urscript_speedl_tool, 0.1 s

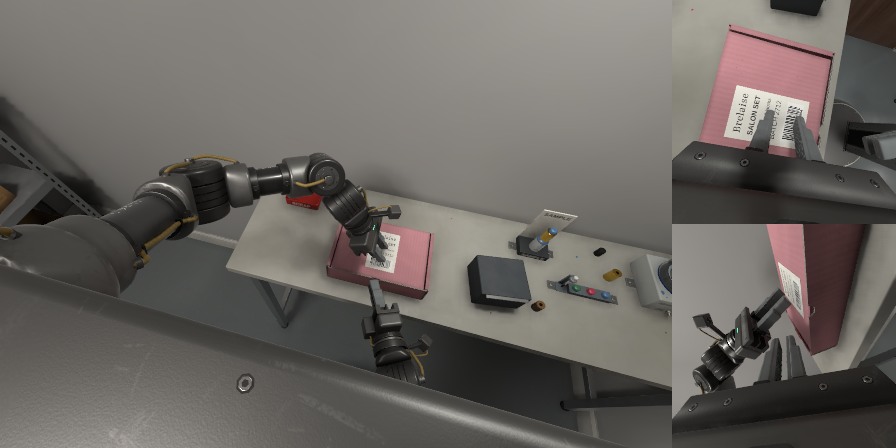R 88 668 250, -14 19 97, -6 98 -20, 8. L 118 695 356, 49 86 -13, -26 0 -97, 28. Base. Head 15 58. Camera 793, 0 84 54, 100 0 0

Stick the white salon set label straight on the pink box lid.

speedl(in_tool([0.119, -0.113, -0.073, -0.19, -0.43, 0.16]), a=5) # right
rq_move(143) # right
speedl(in_tool([0.031, -0.006, -0.206, 0.12, 0.21, -0.09]), a=5) # left
rq_move(190) # left
set_base([0.000, 0.000, 0.00])
set_head([0.00, 0.00])
